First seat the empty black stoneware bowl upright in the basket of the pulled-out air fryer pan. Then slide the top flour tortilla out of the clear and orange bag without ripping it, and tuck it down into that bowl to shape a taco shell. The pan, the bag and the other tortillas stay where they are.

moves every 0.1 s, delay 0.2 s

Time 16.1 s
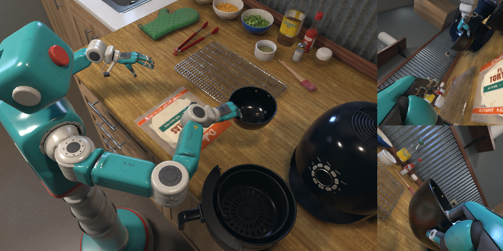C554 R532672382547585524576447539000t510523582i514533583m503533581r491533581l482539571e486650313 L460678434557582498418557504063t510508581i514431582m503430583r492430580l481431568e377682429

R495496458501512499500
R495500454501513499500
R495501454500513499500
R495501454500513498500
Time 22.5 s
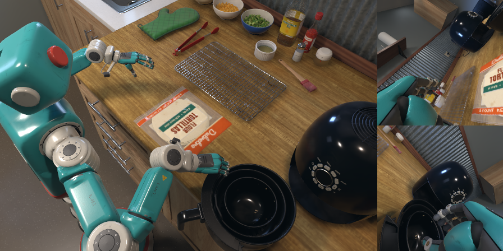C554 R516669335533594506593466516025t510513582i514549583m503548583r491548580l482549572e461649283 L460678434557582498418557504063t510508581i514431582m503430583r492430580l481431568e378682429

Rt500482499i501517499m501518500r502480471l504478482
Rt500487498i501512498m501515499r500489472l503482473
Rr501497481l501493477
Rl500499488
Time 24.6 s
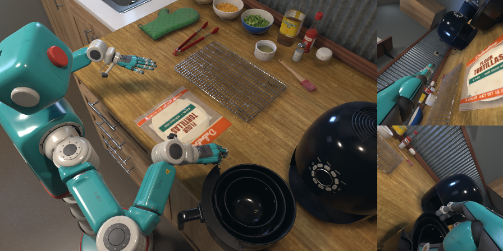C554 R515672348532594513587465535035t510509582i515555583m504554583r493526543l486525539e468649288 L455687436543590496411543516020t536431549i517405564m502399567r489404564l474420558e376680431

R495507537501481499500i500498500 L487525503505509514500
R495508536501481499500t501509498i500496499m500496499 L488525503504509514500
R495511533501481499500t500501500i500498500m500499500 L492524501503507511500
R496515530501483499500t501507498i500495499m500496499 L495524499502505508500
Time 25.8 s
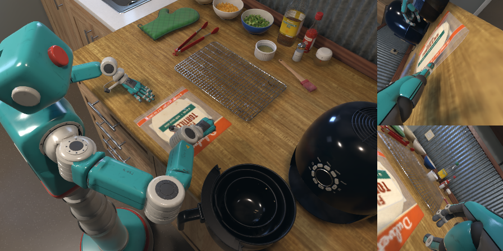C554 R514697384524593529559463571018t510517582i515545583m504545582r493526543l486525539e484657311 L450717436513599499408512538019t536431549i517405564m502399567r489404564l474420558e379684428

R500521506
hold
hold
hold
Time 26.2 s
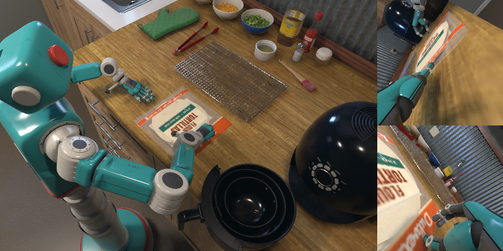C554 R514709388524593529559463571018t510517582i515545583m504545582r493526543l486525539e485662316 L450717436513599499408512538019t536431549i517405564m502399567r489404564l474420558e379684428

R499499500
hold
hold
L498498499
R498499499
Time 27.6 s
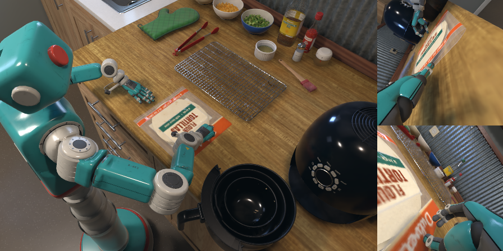C554 R514709388524593529559463571018t510517582i515545583m504545582r493526543l486525539e485662316 L450719435513599500408512538019t536431549i517405564m502399567r489404564l474420558e379684428

L499505498
L499505498
L500505498
L499499500i500502502
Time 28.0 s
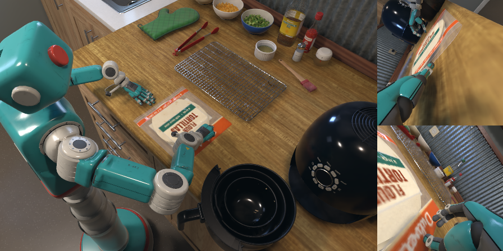C554 R514709388524593529559463571018t510517582i515545583m504545582r493526543l486525539e485662316 L450721435513599500409512539020t536431549i517405563m502397566r489404564l474420558e380685427

Li501502502m501503503
Lm501503504
hold
hold
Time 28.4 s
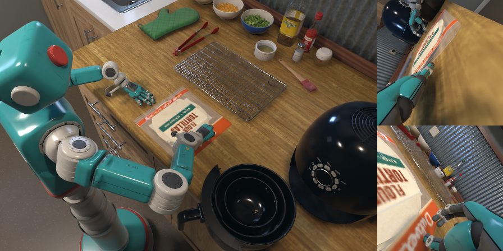C554 R514709388524593529559463571018t510517582i515545583m504545582r493526543l486525539e485662316 L450721435514599500409512539020t536431549i518405564m503398566r488404564l474420558e380685427

Lm501503504
L499500499
R499504499 L500499497
R499509498 L502498494500499500500m501505505
R499510498 L504498492
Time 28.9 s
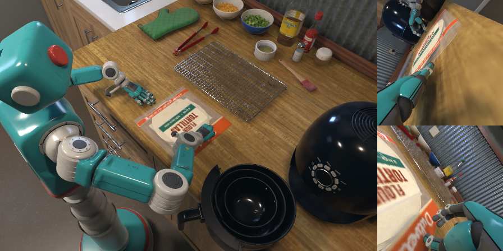C554 R514709388524593529559463571018t510517582i515545583m504545582r493526543l486525539e485662316 L450720435513599500409512539019t536431549i518405564m503398567r488404564l474420558e380685427

R498508498 L505499492
R499504499 L505498493m501501501
L505497494
Rt500497500 L504495496
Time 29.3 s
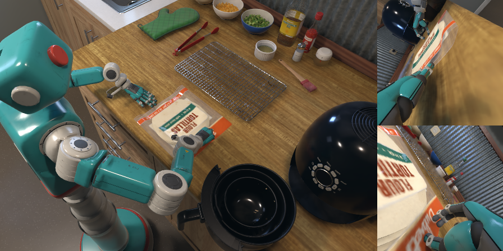C554 R514713387524593529559462571016t510519582i515545583m504545582r493526543l486525539e484664316 L452720432514599500408513538018t536431549i518406564m503400569r488404564l474420558e381686427

Rt500497501 L502493497m500499499
Rt500496501 L500494498m499498498
Rt499496501
Rt499495501
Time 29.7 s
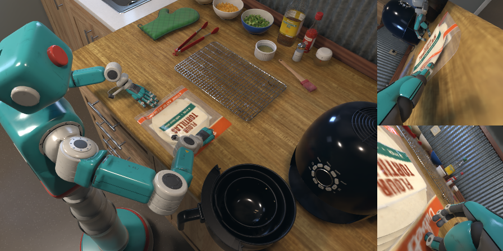C554 R514713387524593529559463571016t510519582i515545583m504545582r493526543l486525539e484664317 L454718431513599500408512538018t536431549i518406564m503400568r488404564l474420558e382685427

hold
hold
Rt499494501
hold
Rt499493501
hold
hold
Rt499492501
hold
hold
Rt500492502
Rt500491502
hold
hold
Rt499490501
hold
hold
Rt499489500
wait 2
Rt500489501
hold
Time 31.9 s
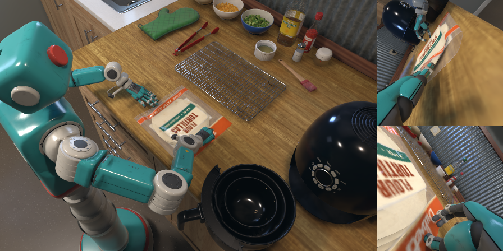C554 R514712387524593529559462571018t510517582i515545583m504545582r493526543l486525539e484664317 L454718431513599500408512538019t536431549i518406564m503399567r488404564l474420558e382685427

hold
hold
hold
hold
Rt499489501
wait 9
Rt500489502
hold
hold
hold
hold
Rt500488500
hold
hold
hold
hold
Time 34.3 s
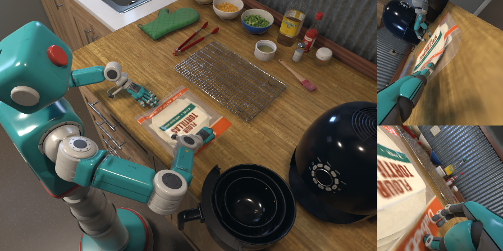C554 R514712387524593529559462571018t510517582i515545583m504545582r493526543l486525539e484664317 L454718431513599500408512538019t536431549i518406564m503399567r488404564l474420558e382685427

hold
hold
Rt500489500
hold
hold
hold
Rt500490501
Rt500491501
hold
hold
hold
Rt500492502
hold
Rt500492502
Rt500492501
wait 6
L497500502505500499500
L495500505509499497500
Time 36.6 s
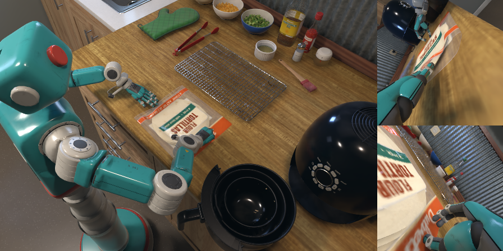C554 R514712387524593529559463571018t510517582i515545583m504545582r493526543l486525539e484664317 L454718431513599500408512538019t536431549i518406564m503399567r488404564l474420558e382685427

L493500506510499496500
L494501506510499496500
Rt499493500 L496504504
L498506501
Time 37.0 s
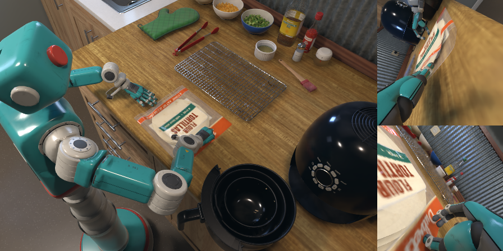C554 R514712387524593529559463571018t510517582i515545583m504545582r493526543l486525539e484664317 L452718433518598512409512539019t536431549i518406564m503399567r488404564l474420558e378685427

L499504499501500500500
L499501499
hold
Rt500493501
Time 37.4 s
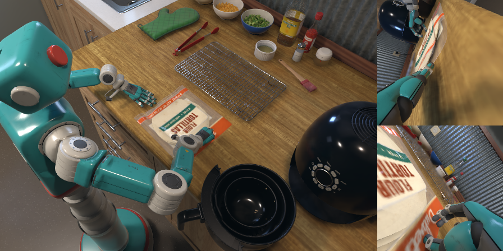C554 R514712387524593529559463571018t510517581i515545583m504545582r493526543l486525539e484664317 L451720434519597516408512539019t536431549i518406564m503399567r488404564l474420558e377686426

hold
Rt500494501
hold
Rt500494502
hold
hold
Rt500494501
hold
hold
hold
hold
hold
Rt500493500
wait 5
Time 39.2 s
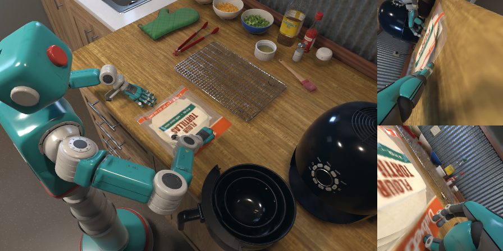C554 R514712387524593529559463571018t510517582i515545583m504545582r493526543l486525539e484664317 L451720434519597516408512539019t536431549i518406564m503399567r488404564l474420558e378686426

hold
hold
Rt500494501
hold
hold
Rt500495501
hold
hold
Rt500495502
hold
hold
hold
hold
hold
Rt499494500
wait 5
Rt500494501
hold
hold
hold
Rt500493501
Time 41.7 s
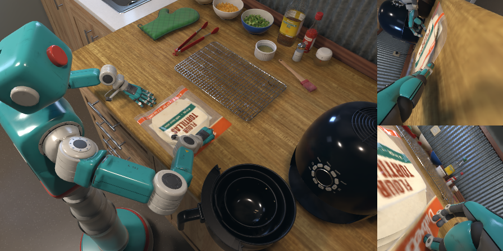C554 R514712387524593529559463571018t510517581i515545583m504545582r493526543l486525539e484664317 L451720434519597516408512539019t536431549i518406564m503399567r488404564l474420558e378686426

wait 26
Rt500493500
hold
hold
hold
hold
Rt500494501
hold
Rt500495502
hold
hold
hold
hold
hold
hold
hold
Rt499494501
hold
hold
hold
hold
Rt500493500
hold
hold
hold
hold
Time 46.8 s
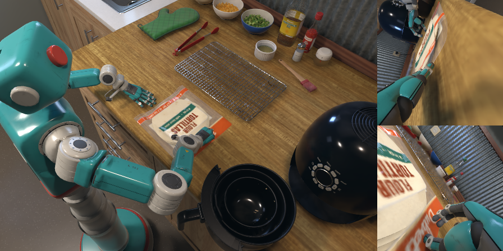C554 R514712387524593529559462571018t510517582i515545583m504545582r493526543l486525539e484664317 L451720434519597516408512539019t536431549i518406564m503399567r488404564l474420558e378686426

hold
hold
hold
hold
Rt500494502
hold
hold
Rt500494501
hold
hold
hold
hold
hold
hold
hold
Rt500493500
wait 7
Rt499494502
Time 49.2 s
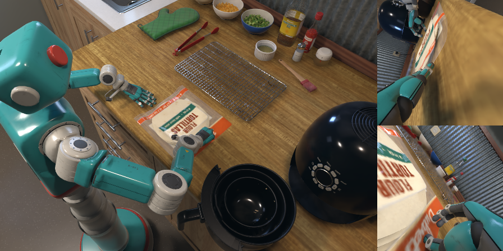C554 R514712387524593529559463571017t510518582i515545583m504545582r493526543l486525539e484664317 L451720434519597516408512539019t536431549i518406564m503399567r488404564l474420558e377686426

hold
hold
Rt500494501
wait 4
Rt500493500
hold
L498499499499500500500
L493497496494502502500
L487494492488504505500
L484493489486504506500
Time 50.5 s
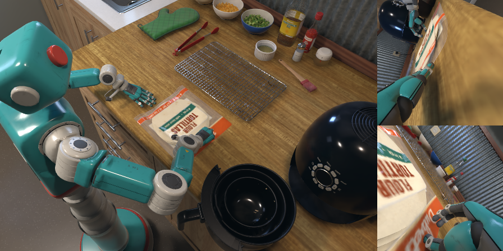C554 R514712387524593529559463571018t510517581i515545583m504545582r493526543l486525539e484664317 L450719433517598510409512540019t536431549i518406564m503399567r488404564l474420558e377685427

L483495487486505506500
L483499486486505506500
L483501485487505505500
Rt500494502 L485501485489504505500
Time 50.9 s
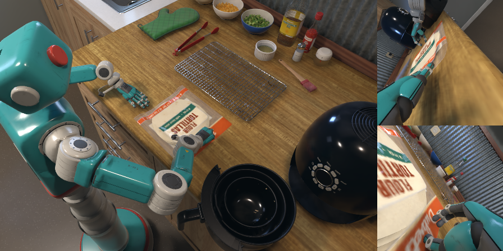C554 R514712387524593529559463571018t510517581i515545583m504545582r493526543l486525539e484664317 L443718428508599491411512543019t536431549i518406564m503399567r488404564l474420558e374683428

L489502486491503504500
L495502489494502503500
L500502492498501501500
L504501493
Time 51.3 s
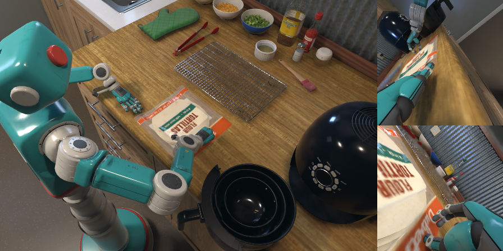C554 R514712387524593529559462571017t510518582i515545583m504545582r493526543l486525539e484664317 L438719423502597477412512546019t536431549i518406564m503399567r488404564l474420558e372683427

L506500493
L507500493
Rt500493500 L507499492
L507498493
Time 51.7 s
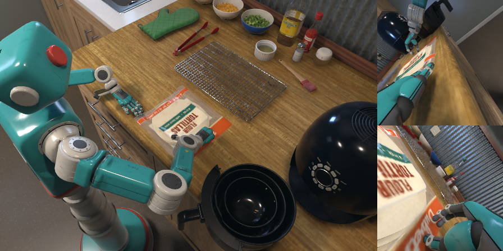C554 R514712387524593529559463571017t510518583i515545583m504545582r493526543l486525539e485664317 L441719420501597477412512546019t536431549i518406564m503399567r488404564l474420558e374684427

L506497495
L506495496
L505493497
L503495499
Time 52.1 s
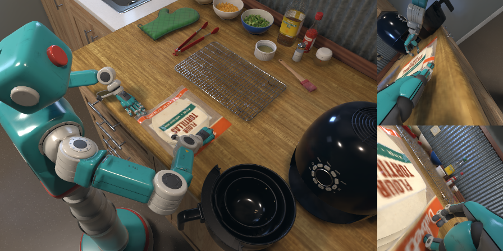C554 R514712387524593529559463571018t510517582i515545583m504545582r493526543l486525539e484664317 L444718418502597477412512546019t536431549i518406564m503399567r488404564l474420558e377685427

hold
hold
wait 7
L504499503503499499500
L508498506505497497500
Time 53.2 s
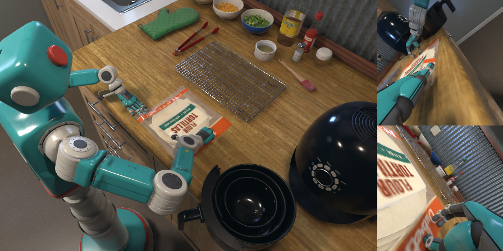C554 R514712387524593529559463571018t510517582i515545583m504545582r493526543l486525539e484664317 L445717418502597477412512546019t536431549i518406564m503399567r488404564l474420558e378685427

L510498508506497497500
L510499508507497497500
L511499509507497497500
Rt500494502 L511499509507496497500
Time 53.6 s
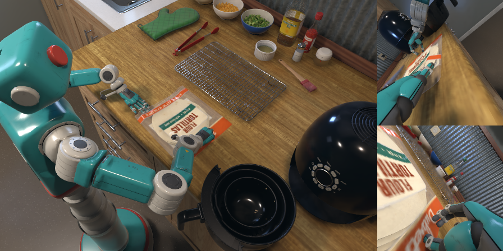C554 R514712387524593529559463571018t510517582i515545583m504545582r493526543l486525539e484664317 L449716421506599486411512543019t536431549i518406564m503399567r488404564l474420558e380685427

L512500509507496497500
L512500509506497497500
L513498507506497498500
L513496504505498500500
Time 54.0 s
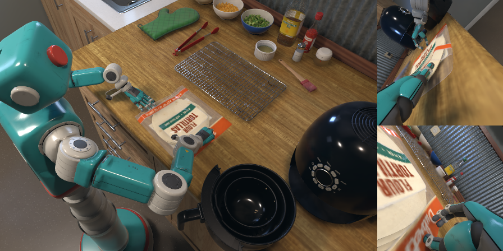C554 R514712387524593529559463571017t510518583i515545583m504545582r493526543l486525539e484664317 L455716425511599496409512540019t536431549i518406564m503399567r488404564l474420558e384685427

Rt499493500 L514493501504499503500
L515491498503499506500
L516490496503500506500
L514490496503500506500
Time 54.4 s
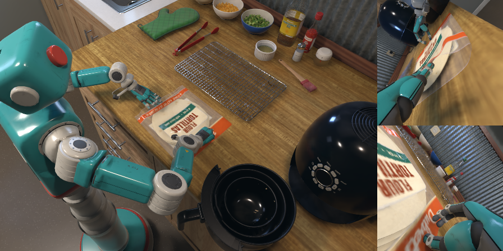C554 R514712387524593529559463571018t510517582i515545583m504545582r493526543l486525539e485664317 L460715427509600502408507539019t536431549i518406564m503399567r488404564l474420558e391684427

L508493497
hold
hold
Rt499493501
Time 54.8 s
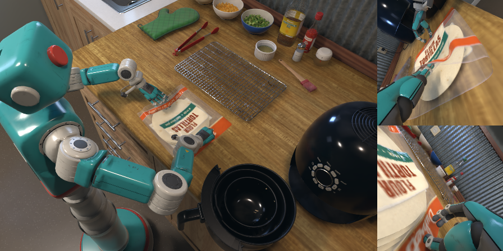C554 R514712387524593529559463571018t510517582i515545583m504545582r493526543l486525539e484664317 L465711425502600505408500538019t536431549i518406564m503399567r488404564l474420558e397682427

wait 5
Lt501501500
Lt511510506i499504505m500503503r500503503
Lt515528517i499511510m501510508r501525515l501510507
Lt504546528i498517514m501521513r503556507l506536510
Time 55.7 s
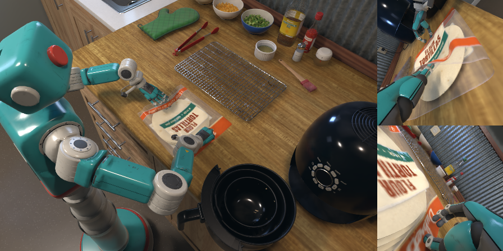C554 R514712387524593529559463571018t510517582i515545583m504545582r493526543l486525539e484664317 L465711425502600505408500538020t539433550i518407565m503399568r488405565l474420558e396682427

Lt478558527i499517511m501524511r505562479l511551492
Lt462550516i499513507m501520506r504540465l509540474
Lt470531505i499509504l509516473
Lt485516498
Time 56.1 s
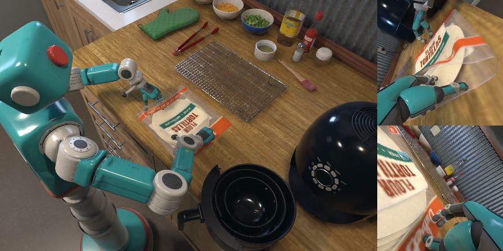C554 R514712387524593529559463571018t510517582i515545583m504545582r493526543l486525539e484664317 L465711425502600505408500538056t529492583i516428581m504426582r493472554l483473554e396682427

Lr500500497
Lt495500499i500501500m500503500
L502499500498501500500t496494500i500503500m500506500l500500499
L506500502494501500500t497492501i500502500m500506501
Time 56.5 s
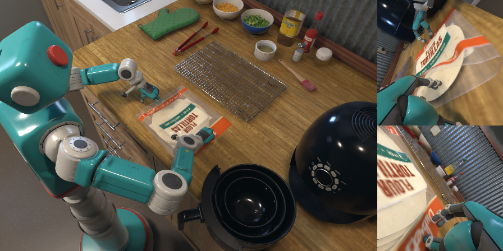C554 R514712387524593529559463571018t510517582i515545583m504545582r493526543l486525539e484664317 L465711425502600505408500538063t513507581i515433583m504431582r493473544l486474540e396682427

L506500502494501499500m500506500
L504499500497502499500t499494500i501501499m500505500
L502499499500502499500i501505499m500505500
L501499499500501499500t500498500i500498499m500501500
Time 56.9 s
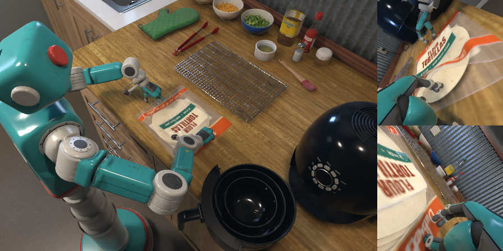C554 R514712387524593529559463571018t510517582i515545583m504545582r493526543l486525539e484664317 L468711426503600498409503541048t510497582i516439584m504439582r493473544l486474539e399682427

L501499499500501499500t501486499i500501500m500508499r500500499l501500499
L501499499499501498500t500495500i500500499m500505500r500501500l501500500
L501500498499502498500t500497500i500507499m500505500r500500501
L501500499499502498500t500499500m500504500r500500501
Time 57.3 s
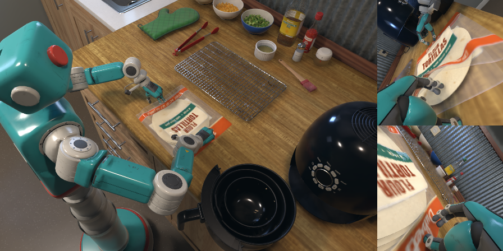C554 R514712387524593529559463571018t510517582i515545583m504545582r493526543l486525539e484664316 L469711426505600497410506542036t510489582i516441584m504445582r494474543l486474539e400682426

L501500499499501498500i500509499m500505500
L501499499499501497500t500496500i500504500m500505500
L501499498499501496500i500505500m500504500
L500499499499501496500t500497500i500502500m500501500
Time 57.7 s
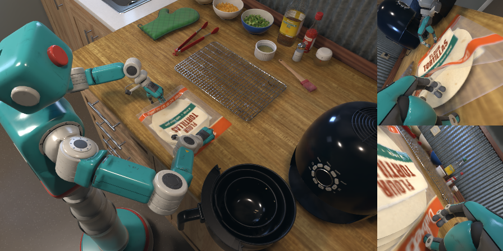C554 R514712387524593529559463571018t510517582i515545583m504545582r493526543l486525539e484664316 L470711425508600496411509544028t510488582i516449583m504450582r494474544l486474539e400682426

L500499499498502495500t501486496i499508498m500506498r500500498l500500499
L500500499497502494500t500496500i500505500m500504500r500500499l499500500
L501500499496501493500t500499501i500504501m500504501l500500501
L501500499496501492500t500500501i500500501m500500501l500500501
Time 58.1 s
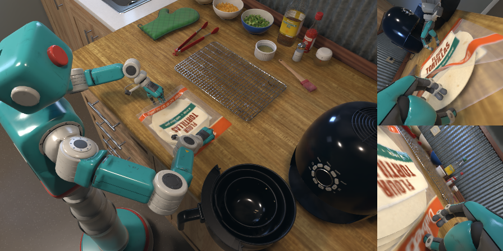C554 R514712387524593529559463571018t510517582i515545583m504545582r493526543l486525539e484664316 L471712425516598492413518546013t510479581i515456582m504456582r494474543l486474539e400683425

L500500498495502489500t500502501i500501500m500500501r500500501
L500500499493502487500t500501500m500501500
L499500499495501490500
L499499499498500495500
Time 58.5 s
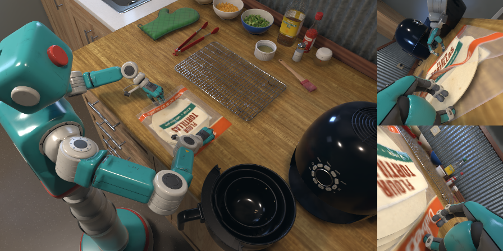C554 R514712387524593529559463571018t510517582i515545583m504545582r493526543l486525539e484664316 L472712425529594483417534545015t510481582i515456583m504456583r494474544l486474540e398686424

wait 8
Rt498493501
hold
L499501499
L500503498500500501500
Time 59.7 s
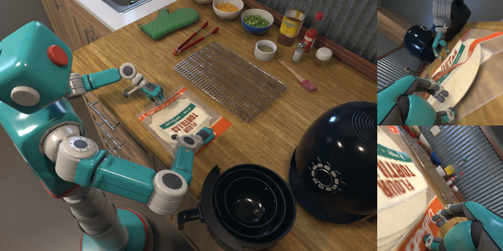C554 R514712387524593529559463571018t510517582i515545583m504545582r493526543l486525539e484664317 L472711424533593482419538545014t510481582i515457583m504457583r494474544l486474540e397687423

Rt499493501 L500503498
L499503499
L499504499
R499499499 L499499499
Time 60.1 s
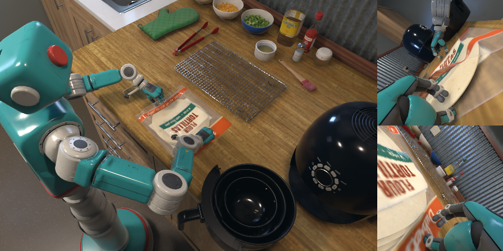C554 R514712387524593529559463571018t510517582i515545583m504545582r493526543l486525539e484664317 L472713424532593482419537545013t510480581i515457583m504457583r494474544l486474540e398687423

Lt499502501
R499500499
hold
hold
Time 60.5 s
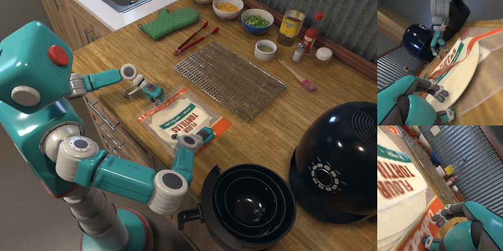C554 R514712387524593529559463571019t510516582i515545583m504545582r493526543l486525539e484664316 L472713424532593482419537545014t510481582i515457583m504457583r494474544l486474540e398687423

Rt499495500
hold
L499499499
Rt499496500 L500499498t500501500
L502499497501500499500
L502498498
Rt500497501 L501498498
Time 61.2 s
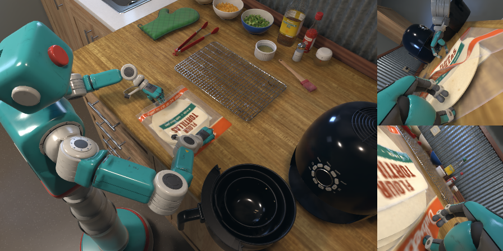C554 R514712387524593529559463571020t509515582i515545583m504545582r493526543l486525539e484664316 L473713424533593482419537545014t510481582i515457583m504457583r494474544l486474540e398687423

L501497498
Rt500498501 L500496498
Lt500499500
hold
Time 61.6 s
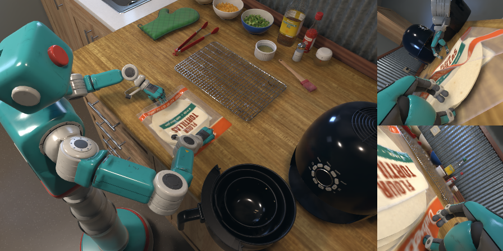C554 R514712387524593529559463571019t510516582i515545583m504545582r493526543l486525539e484664316 L474712423533593482419537545015t510482582i515457583m504457583r494474544l486474540e399687423

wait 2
Rt500498500
L500498500500499500500
L500496500499499500500
R499500500 L500496499
L501497498
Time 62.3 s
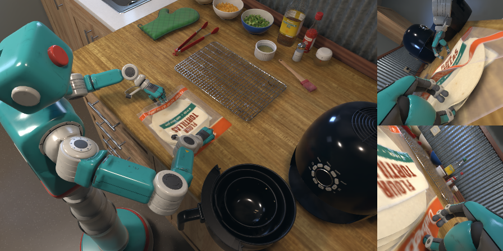C554 R514712387524593529559463571019t510516582i515545583m504545582r493526543l486525539e484664316 L474711423533593482418538544014t510481582i515457583m504457583r494474544l486474540e399686423

Rt500499500 L501498498
L501498498t500495500i500505500m500505500
L501499499
L500499499t500495500i500506500m500505500
